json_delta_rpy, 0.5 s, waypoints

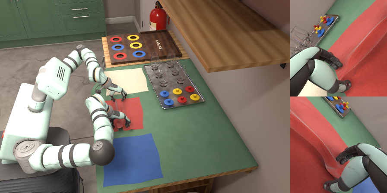R 531 -17 12, 1 0 -100, 100 0 1, 52, tips 12 7 104, 18 70 105, 3 72 105. L 538 180 12, 1 0 -100, -100 0 -1, 36, tips 13 -16 104, 17 -62 105, 4 -67 104. Base. Camera 521 -886 943, 12 75 -65, 99 -16 0

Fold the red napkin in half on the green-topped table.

{"right": {"position": {"x": 0.8, "y": 0.0, "z": -4.0}, "rotation": {"roll": 0.0, "pitch": -0.3, "yaw": 0.0}, "grip": 0.25, "thumb": {"thumb_x": 1.9, "thumb_y": 19.9, "thumb_z": -1.9}, "index": {"index_x": 0.0, "index_y": -12.9, "index_z": -1.0}, "middle": {"middle_x": 0.0, "middle_y": -8.4, "middle_z": -0.6}}, "left": {"position": {"x": 1.5, "y": 0.2, "z": -2.5}, "rotation": {"roll": 0.0, "pitch": -0.2, "yaw": 0.1}, "grip": 0.39, "thumb": {"thumb_x": 0.1, "thumb_y": -1.7, "thumb_z": 1.0}, "index": {"index_x": 0.3, "index_y": -1.0, "index_z": 0.8}, "middle": {"middle_x": 0.0, "middle_y": 2.3, "middle_z": 1.1}}, "base": {"forward": 0.1, "left": 0.0, "turn_left": 0.0}}
